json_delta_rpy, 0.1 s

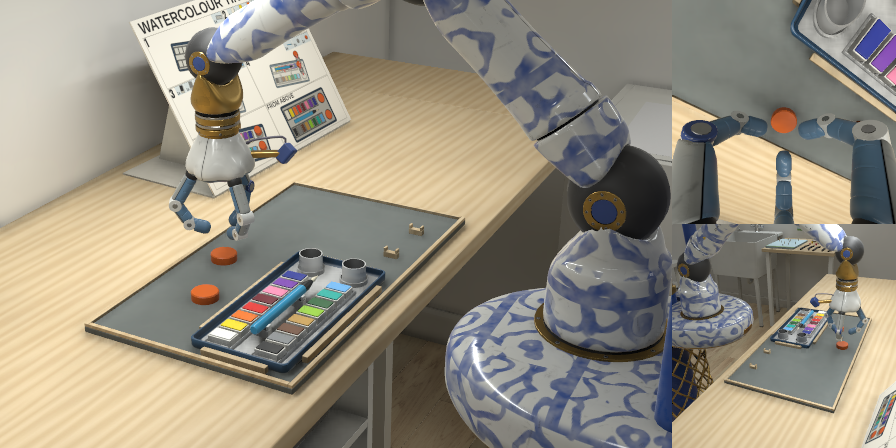R 592 -13 50, -1 -1 -100, -1 100 -1, 37, tips 0 -28 133, 22 13 130, -22 13 130. Base. Camera -178 1164 716, 41 -81 -42, -89 -45 0

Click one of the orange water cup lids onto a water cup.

{"arm": {"position": {"x": 0.4, "y": 0.4, "z": -0.5}, "grip": 0.33}}
